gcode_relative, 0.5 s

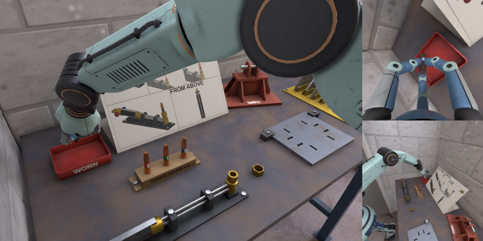R 557 506 91, 53 21 -82, -77 -29 -57, 8, tips 0 -11 146, 11 6 145, -11 6 146. Base. Camera -10 422 497, 77 -28 -58, -32 -95 2

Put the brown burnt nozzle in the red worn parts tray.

G91 G1 X-9.1 Y-2.7 Z-34.0 A0.0 B0.0 C0.0 S0.0
M100 (thumb) 0.0 -5.5 3.2
M100 (index) 6.9 4.1 5.3
M100 (middle) -7.8 3.8 5.1
